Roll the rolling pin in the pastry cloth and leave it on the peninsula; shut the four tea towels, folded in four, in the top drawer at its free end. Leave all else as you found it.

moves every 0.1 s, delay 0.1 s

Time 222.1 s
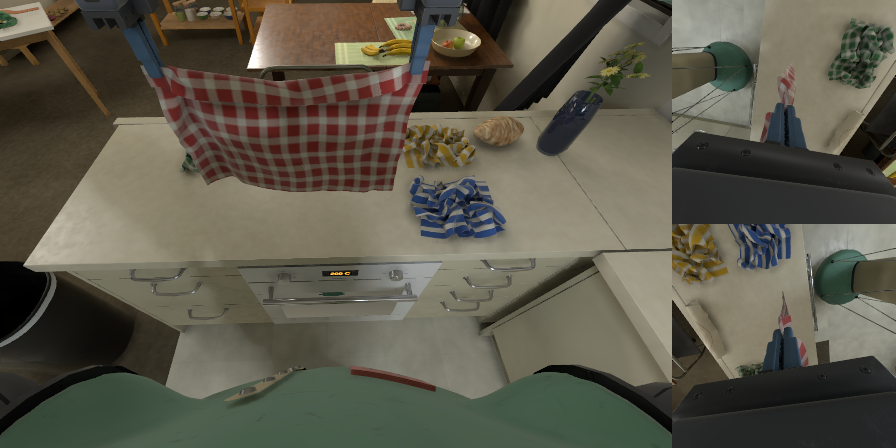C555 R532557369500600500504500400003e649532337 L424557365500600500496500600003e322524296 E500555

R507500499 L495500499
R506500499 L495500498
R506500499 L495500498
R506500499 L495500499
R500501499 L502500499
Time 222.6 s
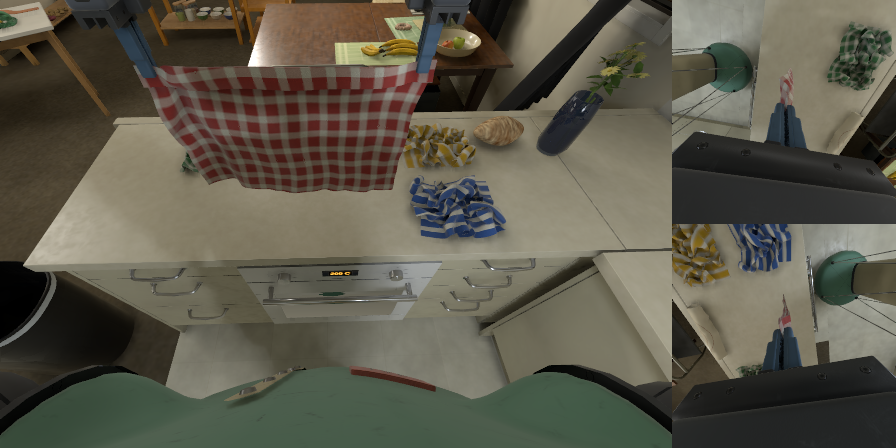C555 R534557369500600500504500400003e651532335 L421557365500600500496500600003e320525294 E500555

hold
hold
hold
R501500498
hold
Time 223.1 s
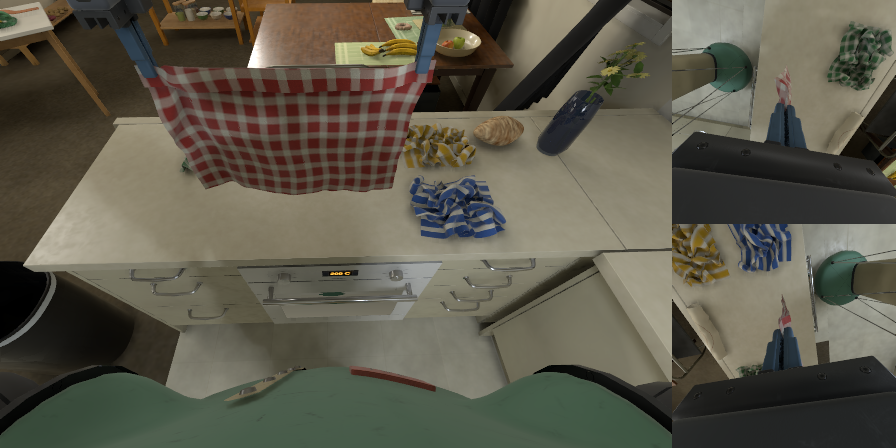C555 R534557369500600500504500400003e651532335 L422557365500600500496500600003e320525294 E500555

hold
R501502497 L501502498
R501512492 L501511492
R501522486 L501521485
R501527482 L501527482
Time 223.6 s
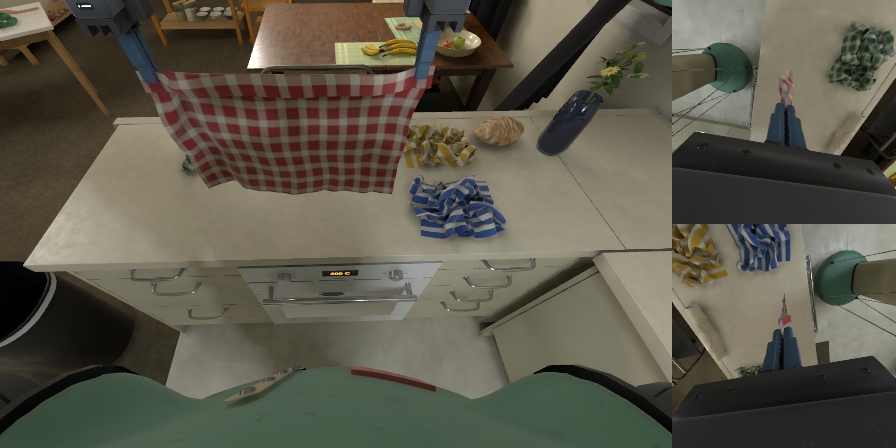C555 R534560367500600500504500400003e651533335 L422560363500600500496500600003e320526294 E500555

R501528481 L501528481
R502528481 L501528482499500500500
R502528482 L502528482e495508493
R501528482500499500500e506512496 L501528482
R501528482e503511497 L501527482
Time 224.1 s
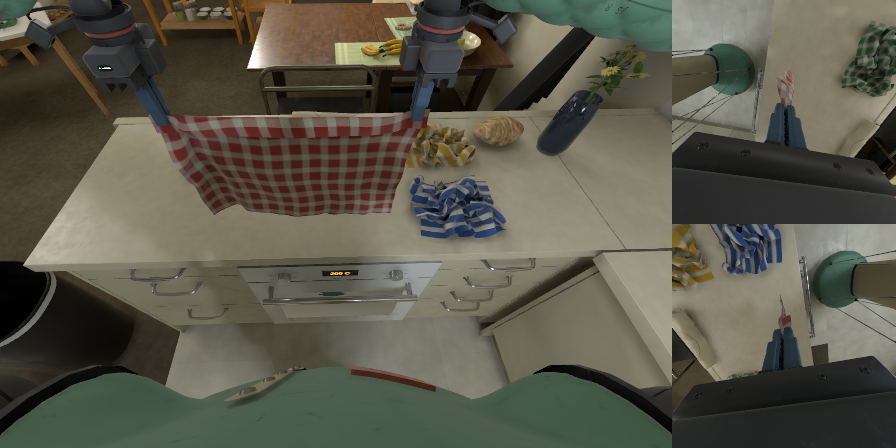C555 R534574359500600500504500400003e655540333 L422574354500600499496500600003e317532289 E500555

R501528481e503511497 L501527481
R501528484 L501527483
R501524493 L501524492
R501520502 L501520502
R501518508 L501518508
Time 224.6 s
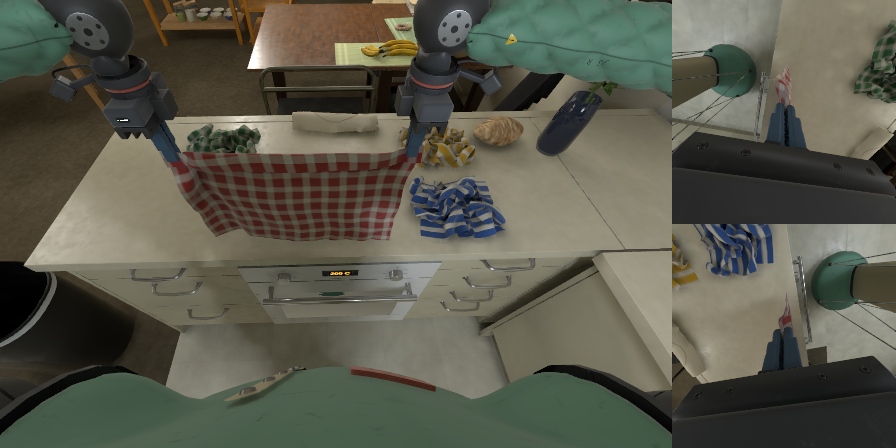C555 R534588353500600500505500400003e657546332 L422588348500600499496501600003e314537285 E500555

R501519509 L501518509
R501518512 L501517512
R501517516 L500517516
R501517518 L500518518
R501518519 L501517519
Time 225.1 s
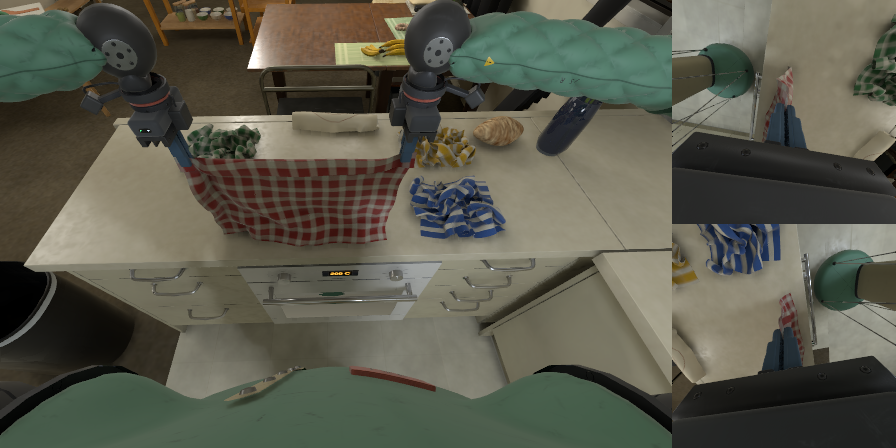C555 R534597360500600500505500400003e656551332 L422597355500600499496501600003e316540289 E500555

R501518519 L501517519
R501518519e495505505 L501517519e505503513
R501517518 L500517518e507502513
R501516518 L500517518e506504513
R501517518 L501517518e508505515
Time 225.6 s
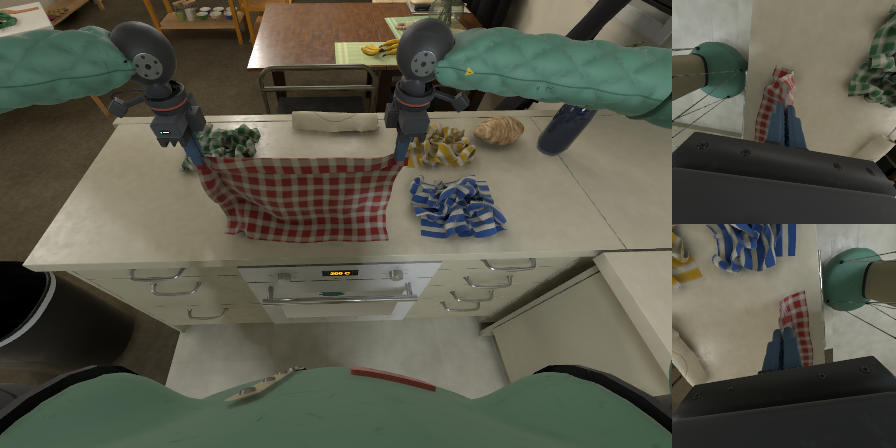C555 R534605370500600500505500400003e654554334 L422605366500600499496501600003e319541295 E500555

R501517519 L501517519e508503515
R501519519 L501518518
R501518519 L500517519
R500517519 L500517519
R500517518 L501517518
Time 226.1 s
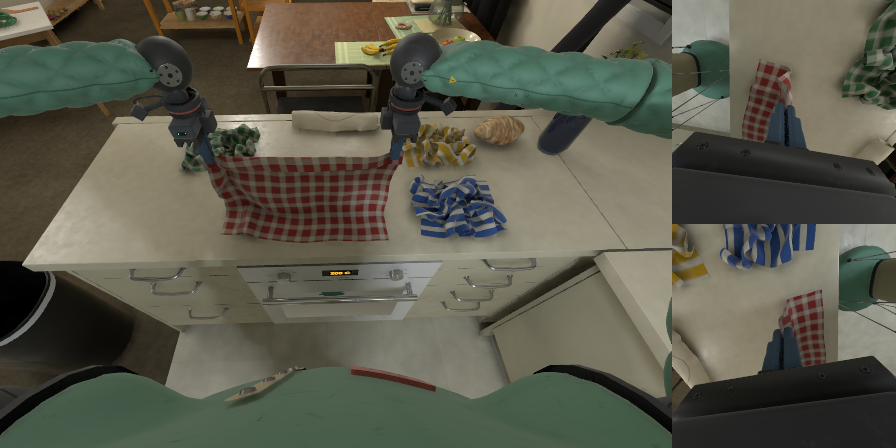C555 R534614381500600500505500400003e651559336 L422614376500600499496501600003e322543301 E500555

R501517518 L501517518
R501518518 L500517518
R501517519 L501517518
R501517519 L500517519
R500518519e489505508 L500517519e510504515
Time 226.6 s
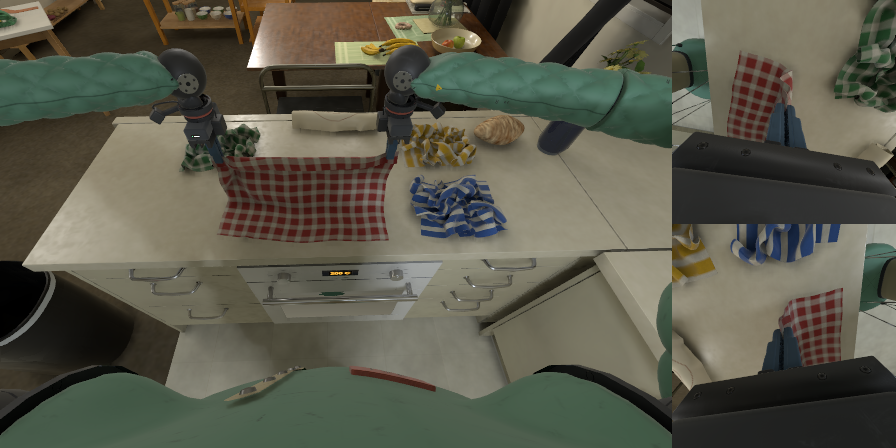C555 R533623391500600500505500400003e648563338 L422623386500600499496501600003e326547307 E500555

R500518518 L501517518e510503516
R501517519 L501518519
R501517519 L501518519
R501515519 L501514519
R501513520 L500513520
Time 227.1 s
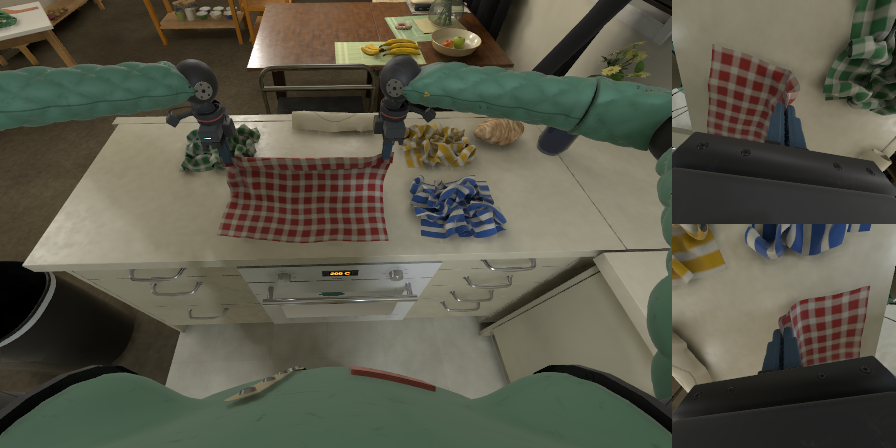C555 R533633401500600500505500400003e644567341 L422633397500600499496501600003e330550314 E500555

R501512520 L500512520
R500512521 L500512521
R500512521 L500511521e513505515
R501511519 L501511519e513502515
R501507511 L501507511
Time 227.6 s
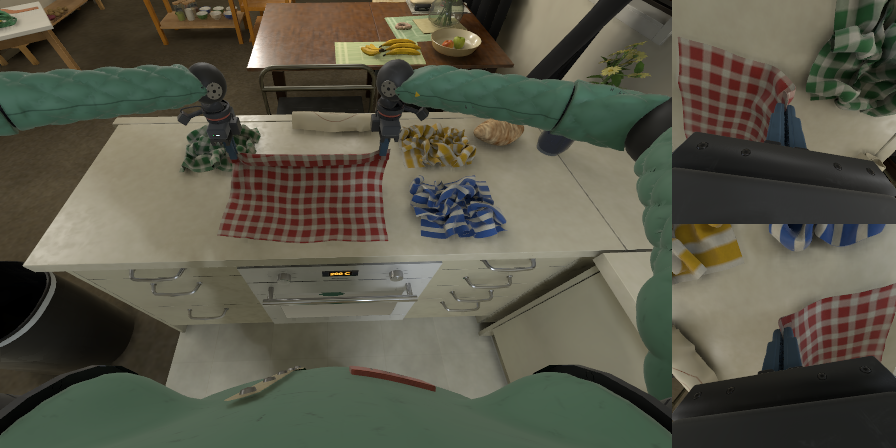C555 R533640414500600500505500400003e637570345 L422640409500600499496501600003e337553321 E500555

hold
hold
L500499498
hold
R501501500
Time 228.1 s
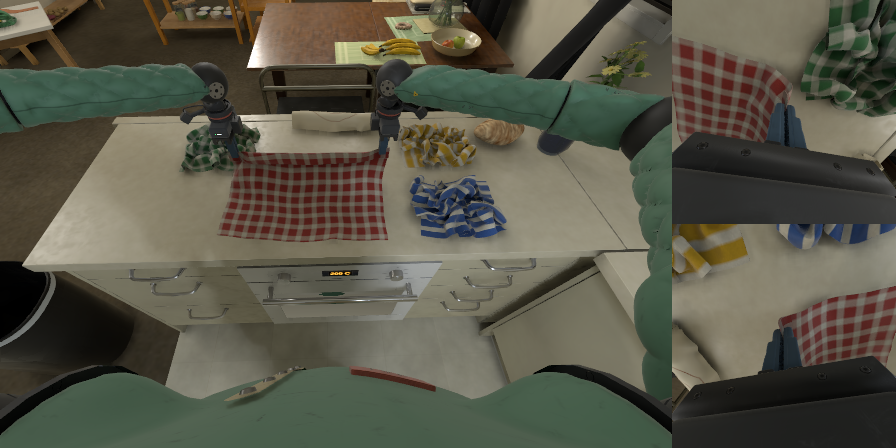C555 R533640415500600500505500400003e637570345 L421640410500600500496500600003e337553322 E500555

R501501501
R501501501
L500500499
hold
hold
hold
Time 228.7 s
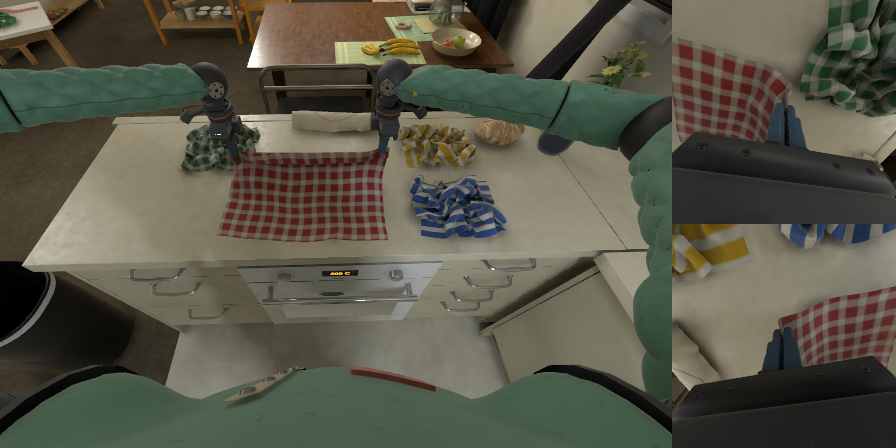C555 R533640415500600500505500400003e637570345 L421640410500600499496501600003e337553322 E500555

R500500490498501500500 L500500491499501500500
R499500480497501500500 L499500483497501499500
R499500475496501499500 L499499479496501499500
R499499474496501499500 L498498479496501500500
R499499474496501500500 L498499479496501500500
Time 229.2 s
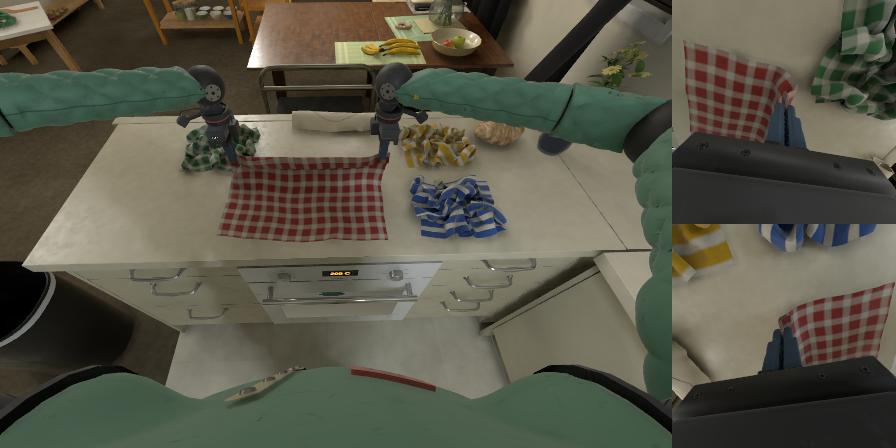C555 R532640408501600496503496400003e638571344 L421640404501600495497505600003e335553320 E500555

R499500476496501500500e502500498 L499500480496501500500
R499502477495501500500e501500499 L499501480495501500500
R499503478494501500500 L498502480495501500500
R499504477494501500500 L498504480494501500500
R499503477494501500500 L499503481494501500500
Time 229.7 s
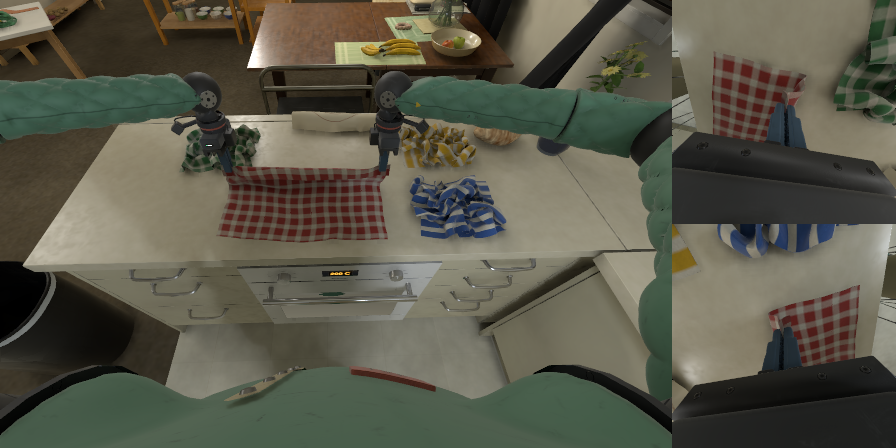C555 R531641396501599488501488401003e641571342 L420641394501599488499512599003e332554316 E500555

R499504477494501500500 L499503481494501501500
R499505477494501500500 L498504481494501501500e500501500
R499507478494501500500 L499507481495500500500e500500500
R499511478495501500500 L499510480495500500500
R498513477495500500500 L498513480495501500500
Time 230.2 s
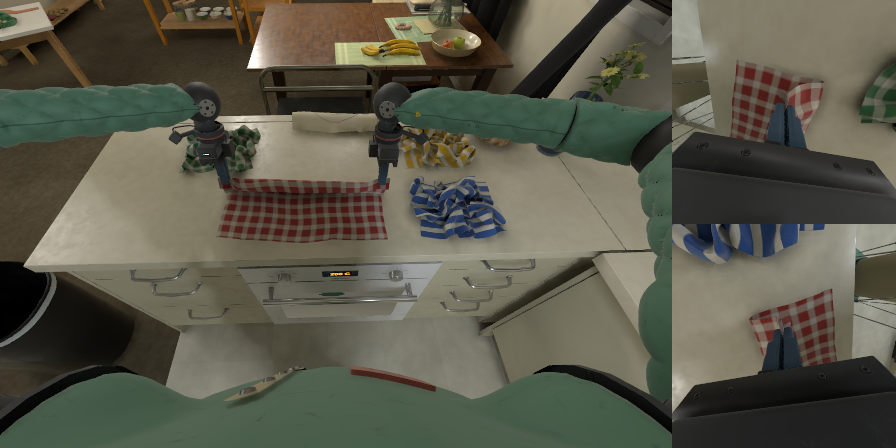C555 R531644385500597477500477403003e642574341 L419644385500598478500522598003e331555314 E500555

R498513478495500500500 L498512481495501500500
R499513478495501500500 L498512480495501500500
R499513479495501500500 L499513480495500500500
R500513480 L499513482496500500500
R500514482498500500500 L500514484
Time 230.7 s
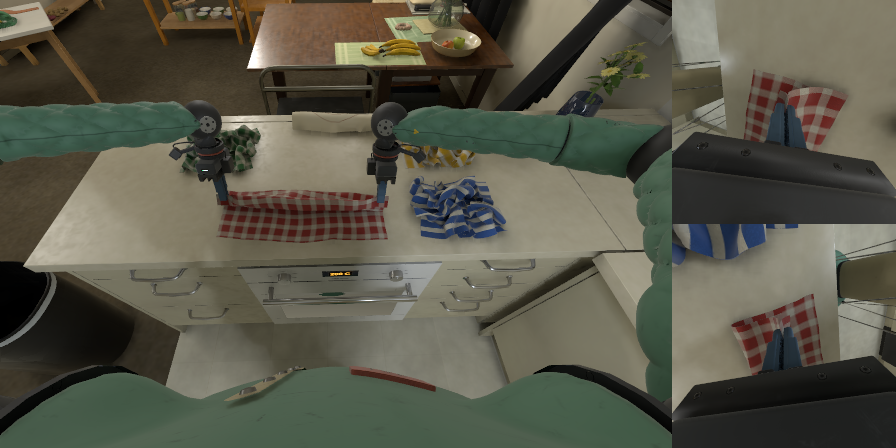C555 R530651374500595469499469405003e643579339 L418651375500595469501531595003e329558312 E500555

R500514483498500501500 L500515484499501501500
R500515483498501501500 L500515483498501501500
R501515482498501500500 L500514483498500500500e500503500
R501514484 L500514486
R500513492503500500500e500503499 L500512492503500500500
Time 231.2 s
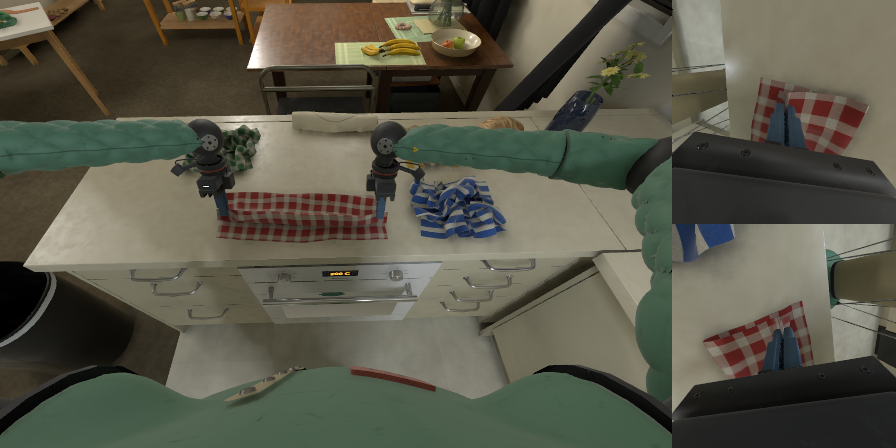C555 R529657365500594466498466406003e644583337 L418658367500594467502533594003e328560310 E500555

R500510500507500500500 L500509500507500500500
R501509504509500500500 L500508504509500500500
R501509504510500500500 L501508504510500500500
R501507503512500499500 L501507503512500500500
R501505501514500499500 L501505502514500499500
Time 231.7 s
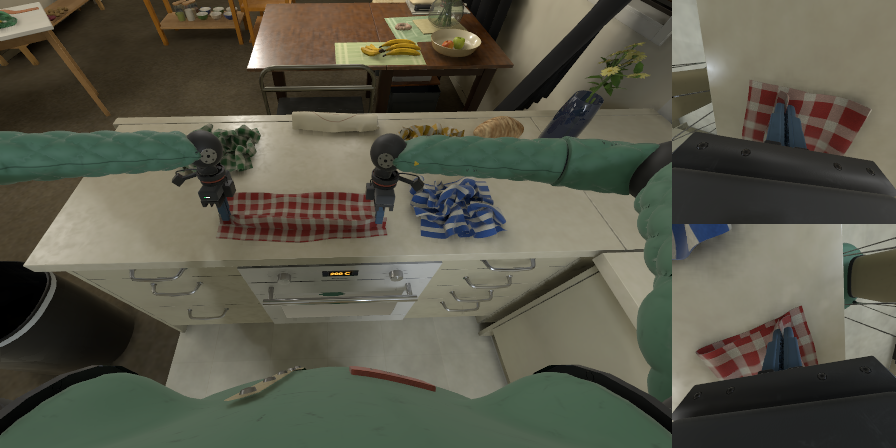C555 R529663366500598480498480402003e645584335 L418663368500598480502520598003e326562307 E500555

R501505501514500500500 L500505501515500499500
R501505501513500500500 L500505500513500500500
R501504500509500500500 L501505500509500500500
hold
R501501500
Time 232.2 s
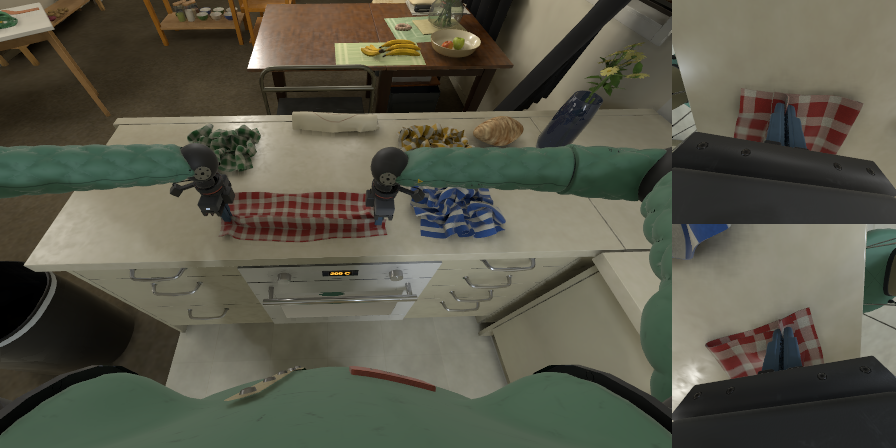C555 R529665367500600500498500400003e648585334 L418664369501600500502500600003e323563302 E500555

hold
hold
hold
hold
R501500503
R501500506
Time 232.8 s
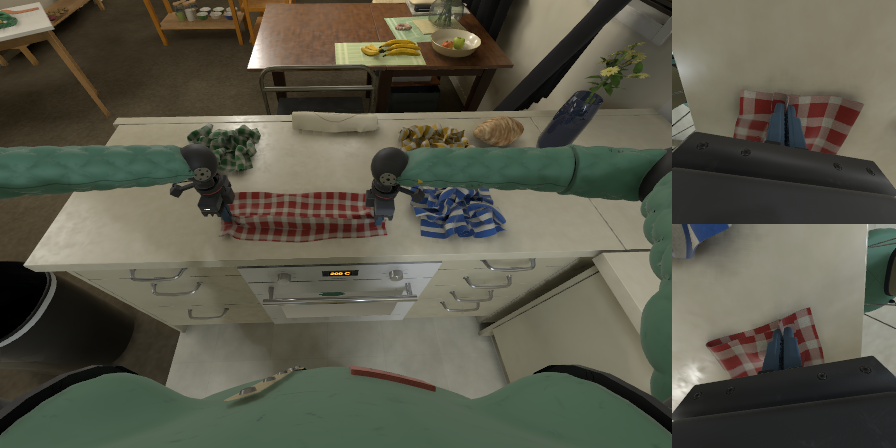C555 R529665367500600500498500400003e648585333 L418665369501600500502500600003e323563301 E500555

R501500505
hold
hold
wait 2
R501502499
hold
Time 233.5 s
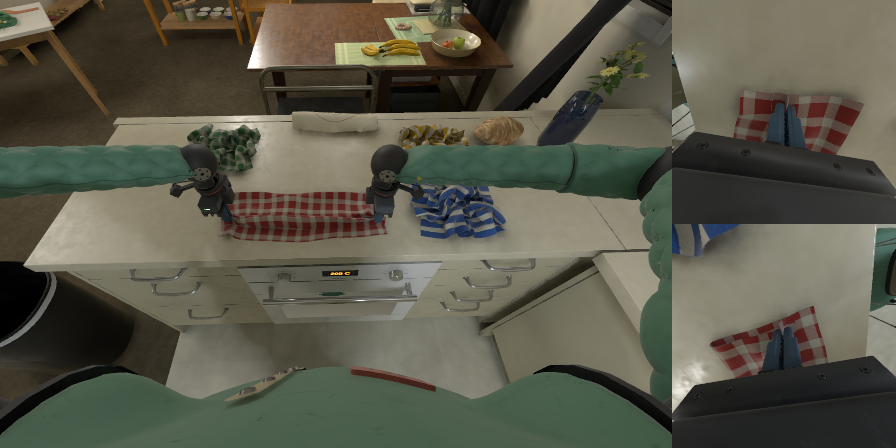C555 R529664369500600500498500400003e647584334 L418665369501600500502500600003e323563301 E500555

R501502499 L500502499
R501502499
R501503499
R501503499501500499510 L501500499500500500510
R501502498501500499506 L501500498500500500506
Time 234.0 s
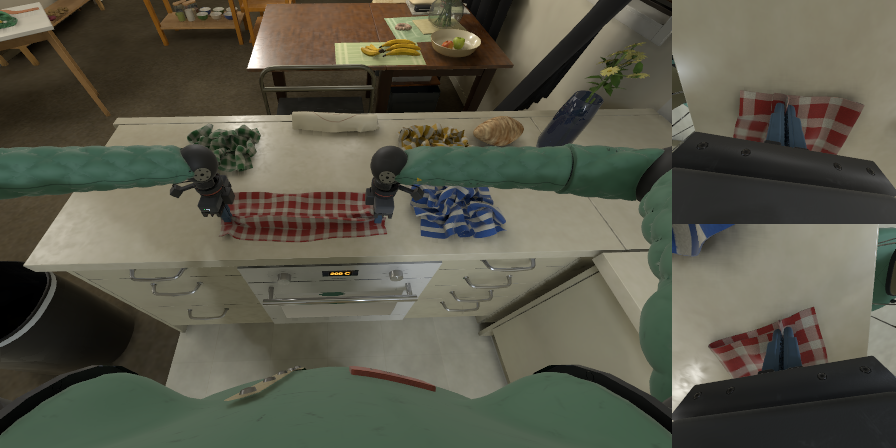C555 R529665369500600500498500400003e647585334 L418665369501600500502500600003e323563301 E500555

R501501496500500500512 L501501496501500500512
R501500494 L501501494
R501500494500500500516 L501500494500500501514
R501501495 L501499495
R501502495500500500507 L501500495500500500507
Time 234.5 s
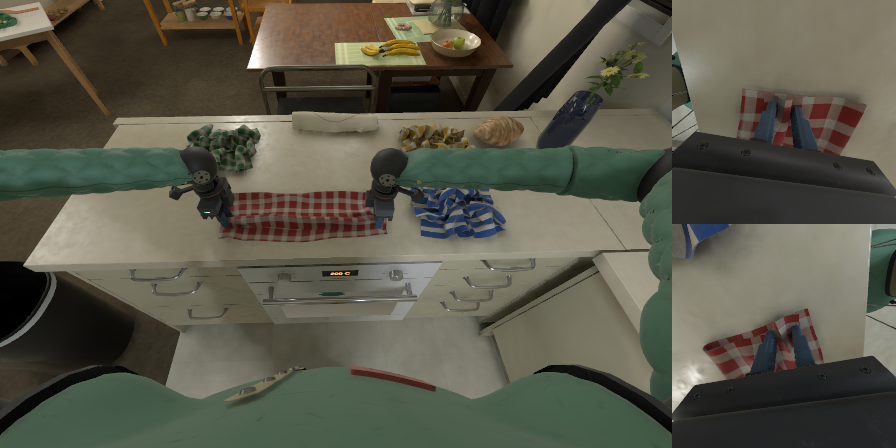C555 R529665367500600500498500400023e648585333 L418665367500600500502500600022e322563300 E500555

R501502495 L500501495
R500502494500500500508 L500501495500500500508
R500503494 L501501495
R501503495500500500507 L501502494500500500507
R501503494 L501502494
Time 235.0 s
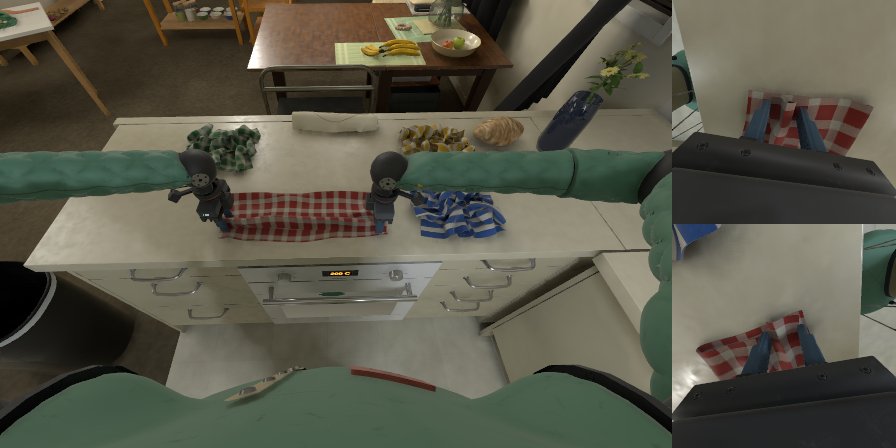C555 R529666365500600500498500400045e648586333 L418665365500600500502500600044e322563299 E500555

R501502494500500500507 L501502495500500500508
R501502494 L501502495
R501503495 L501502495
hold
L500502497500500500497
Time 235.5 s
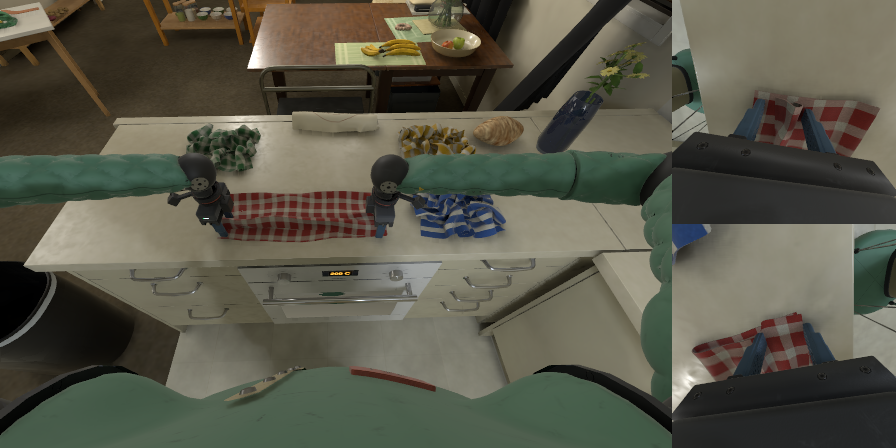C555 R529666363501600501498501400052e648586332 L418666363500600500502500600053e321564298 E500555

L500502498500500500496
L500502498500500500509
hold
hold
hold
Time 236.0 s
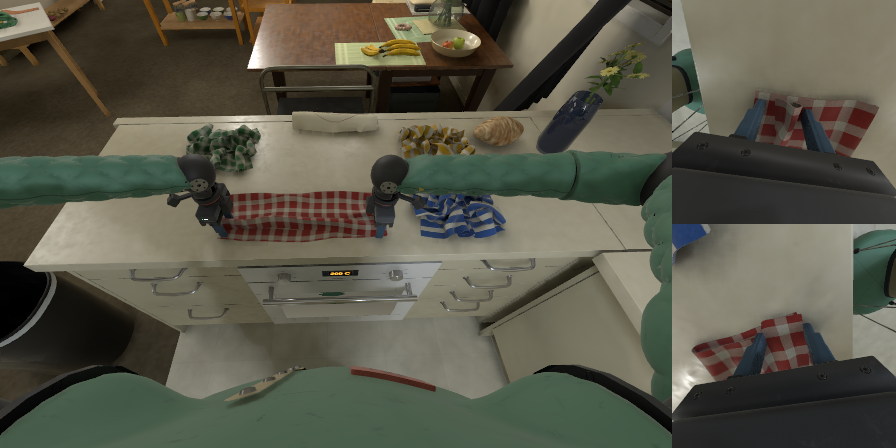C555 R529666363501600501498501400052e648586332 L418666362500600501502499600052e321564298 E500555

hold
R501497498 L501497499
R501493498 L501492499
R501489499 L501489499
R501486499 L500487498
R507477499 L496480496
R513467499 L491472493
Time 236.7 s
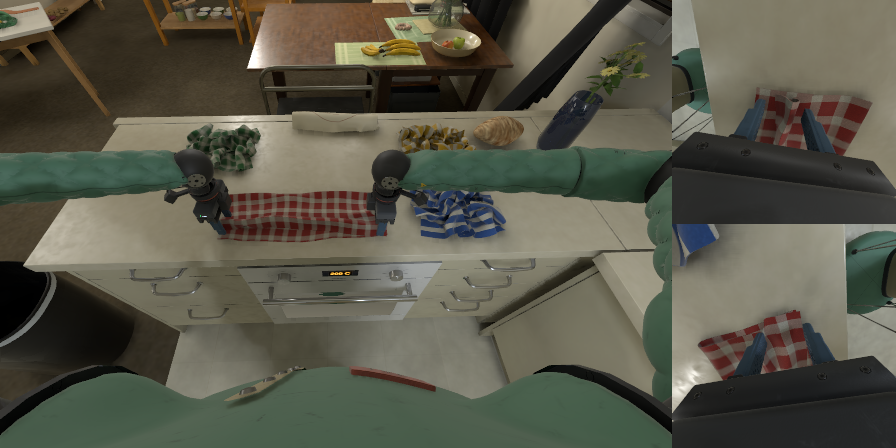C555 R530660362501600500498500400052e650583332 L418661362500600501502499600052e319561295 E500555

R517461500 L489468491
R517461499 L489468491
R517461499e515476492 L489469492
R516463500 L490471492e493488485
R510478500 L493482495e497490493
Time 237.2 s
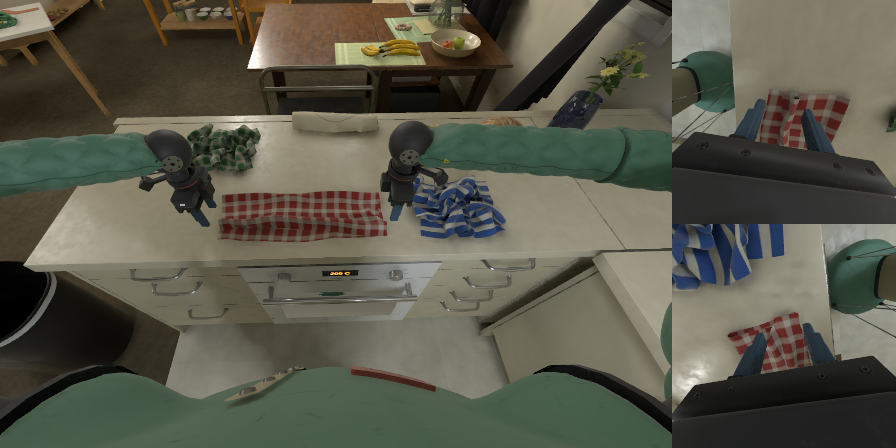C555 R537642363500600500498500400052e657574328 L412646359501600501502499600052e315557286 E500555

Le500495500
R501501499
hold
hold
L501500498
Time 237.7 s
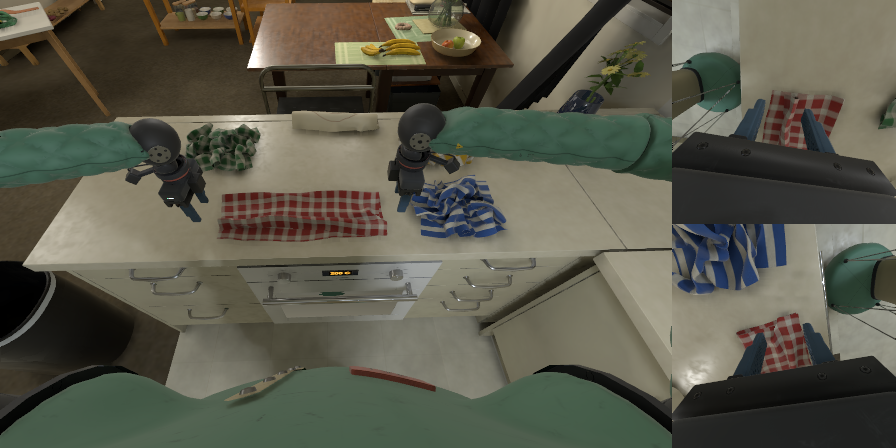C555 R539636363500600500498500400052e659570327 L410641358501600501502499600052e313553283 E500555

R501501498
R501501497 L502499498
L502500498
hold
hold
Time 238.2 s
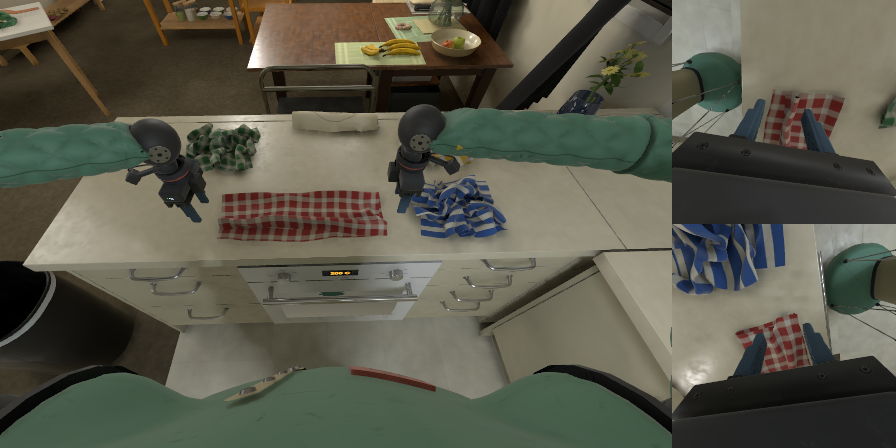C555 R540636362501600500498500400052e659570327 L411640357500600501502499600052e313553284 E500555

hold
R482504501500500500496 L503502501500500500497
R464507503500499500493 L506505504500499500493
R454510504 L508507506
R454510504500499501490e461510532 L508507507500499500492
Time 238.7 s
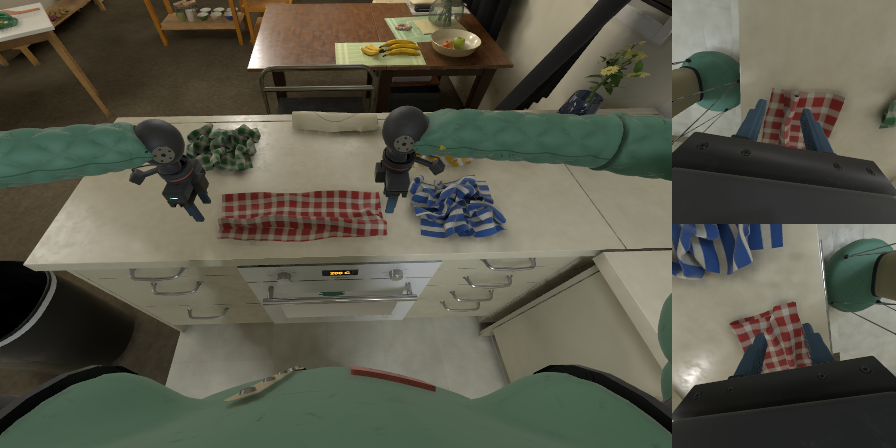C555 R530637364501600500499500400045e653572333 L412642359501600500501500600044e314554286 E500555

R455509502 L508506506
R456508502501500501496 L508505504500500501497
R456509502500500500500 L509506504
R456510503500499500497 L509506505500499500496
R456510503 L508506506
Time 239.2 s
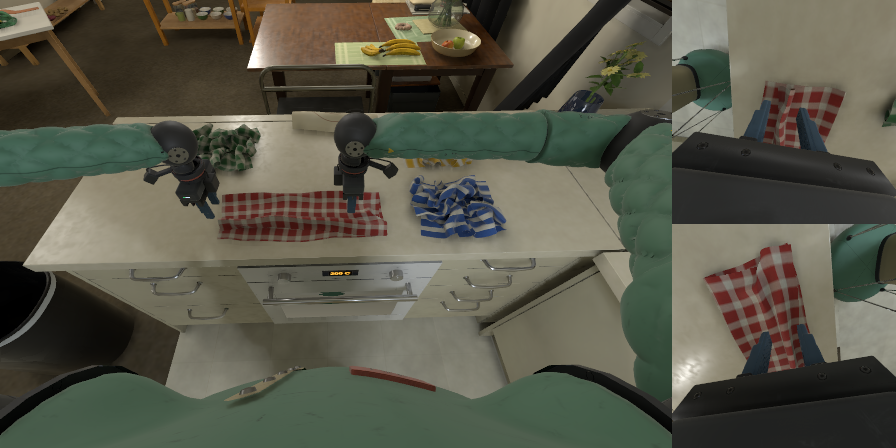C555 R506642365500600499500499400034e632578347 L416645362500600500501500600033e317555292 E500555

R457509503501499501496 L508506506500499500496
R456509503 L509505505
R456509503500499500496e456506518 L508505505500499500497
R455509502 L508506505
R459508503 L508506505
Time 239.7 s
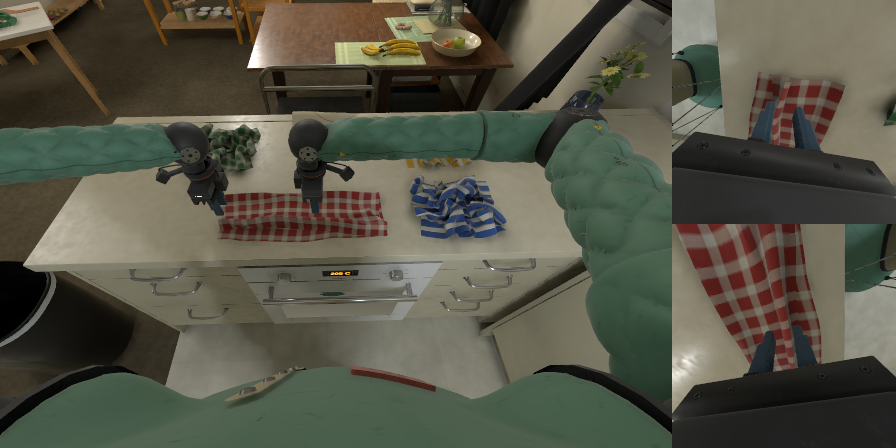C555 R482647367500600499501499400026e609584357 L420648365500600500499500600026e320557297 E500555

R475506501 L506504503
R492501500501500501500
hold
hold
hold
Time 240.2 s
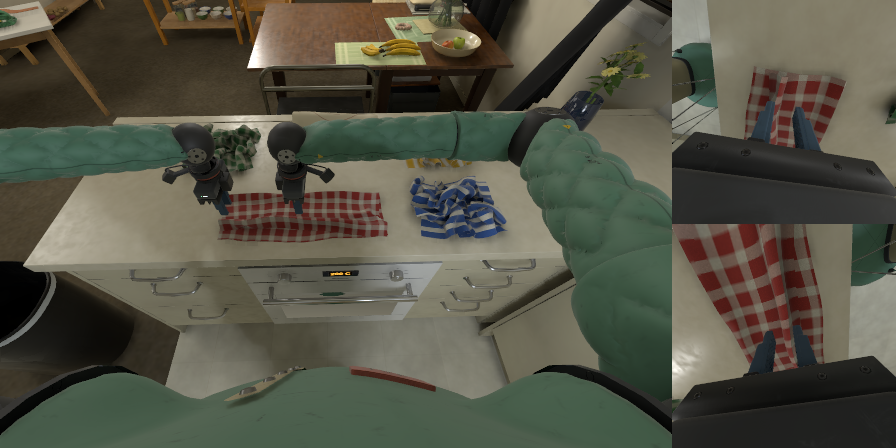C555 R473649367500600500502500400026e598586361 L422649366500600500499500600026e322558300 E500555

hold
R501501500 L500501500
R501501500 L500501500
hold
R501500499
hold
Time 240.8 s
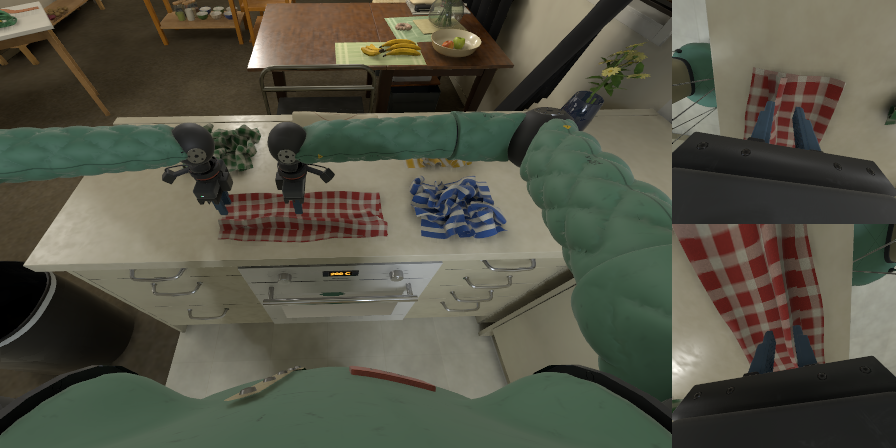C555 R473649368500600500502500400026e598586361 L422650367500600500499500600026e322558300 E500555

hold
R501510500 L500510498
R501521502 L498520498500500501497
R501527502 L497525497
R501524503 L498523498500500500503
R502518501 L499517498
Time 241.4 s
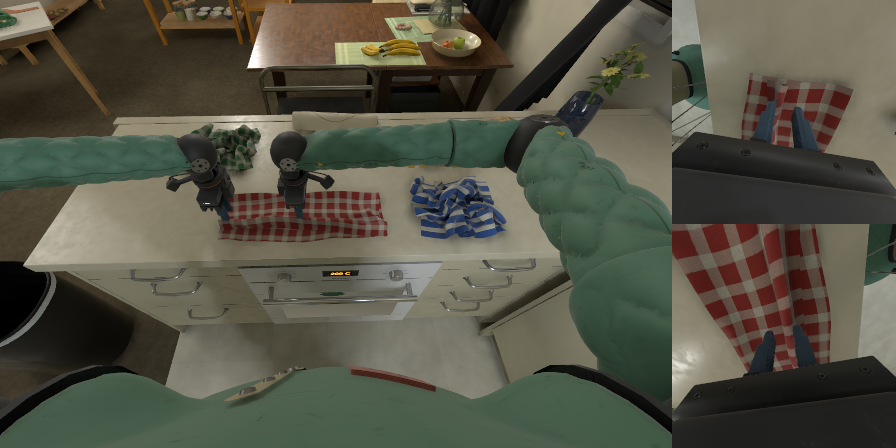C555 R473657369500600500502500400026e598589360 L421658366500600499499501600023e323560300 E500555

R501511498500500500503 L500510498501500500505
R501506498 L501506498
R501507498500500500504 L501507498
R501507499 L501507498
R501507499 L501507498
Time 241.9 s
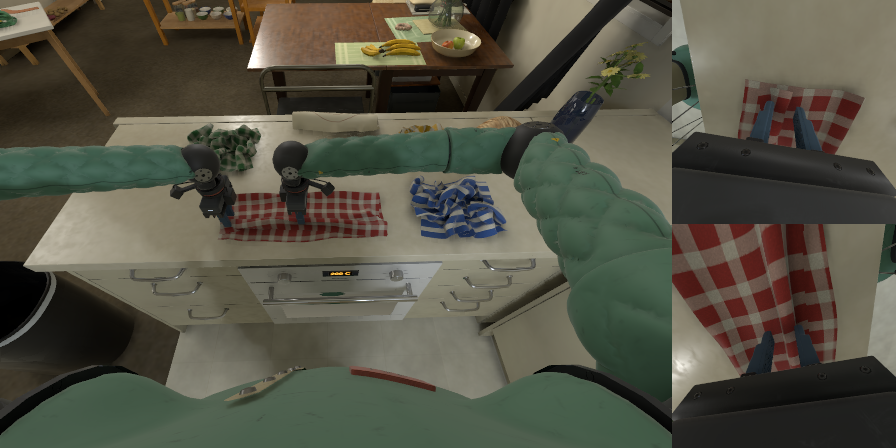C555 R473663369500600500502500400030e598592359 L420663366500600500499500600028e323563301 E500555

L501504499
R501505498
hold
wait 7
R502504499 L501501499
R502503499 L501502499
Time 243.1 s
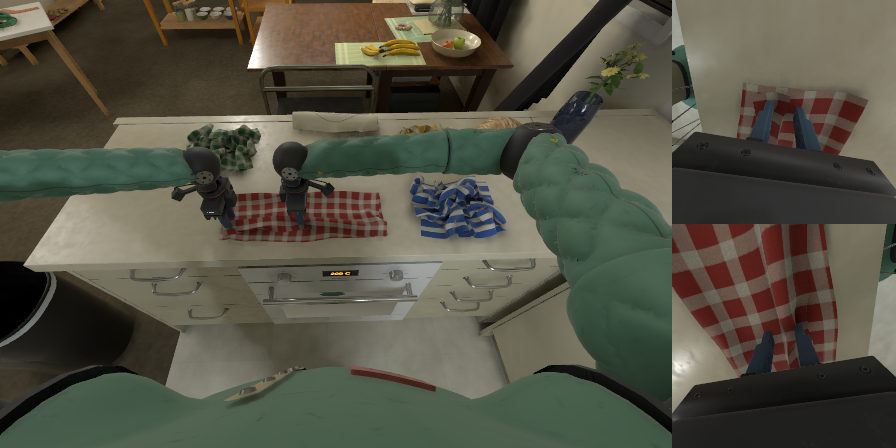C555 R473663369500600499502499400030e597592359 L420664366500600500499500600028e323564301 E500555

L501502499
L501502499
R501503498 L501503499
R501502498 L501503499
L501503499
